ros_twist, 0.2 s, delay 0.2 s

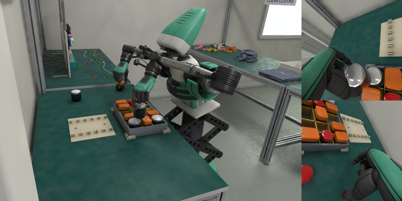R 394 -200 108, 0 0 -100, 75 66 0, 48, tips 15 4 125, 15 90 126, 7 44 74, -10 40 66, -21 39 60. L 459 197 151, 0 1 -100, -86 -51 -1, 36, tips 15 -11 124, 15 -80 125, 6 -45 63, -10 -43 55, -22 -42 51. Camera 864 1050 590, -43 -81 -40, -89 45 5

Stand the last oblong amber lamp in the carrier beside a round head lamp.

right_twist: {linear: {x: -0.070, y: -0.273, z: 0.001}, angular: {x: 0.00, y: -0.01, z: 0.02}}
right_gripper: {position: 0.048}
right_thumb: {thumb_x: 0.000, thumb_y: 0.000, thumb_z: 0.000}
right_index: {index_x: 0.000, index_y: 0.000, index_z: 0.000}
right_middle: {middle_x: 0.000, middle_y: 0.000, middle_z: 0.000}
right_ring: {ring_x: 0.000, ring_y: 0.000, ring_z: 0.000}
right_little: {little_x: 0.000, little_y: 0.000, little_z: 0.000}
left_twist: {linear: {x: -0.177, y: -0.203, z: 0.000}, angular: {x: -0.01, y: -0.01, z: 0.24}}
left_gripper: {position: 0.021}
left_thumb: {thumb_x: 0.000, thumb_y: 0.000, thumb_z: 0.000}
left_index: {index_x: 0.000, index_y: 0.000, index_z: 0.000}
left_middle: {middle_x: 0.000, middle_y: 0.000, middle_z: 0.000}
left_ring: {ring_x: 0.000, ring_y: 0.000, ring_z: 0.000}
left_little: {little_x: 0.000, little_y: 0.000, little_z: 0.000}
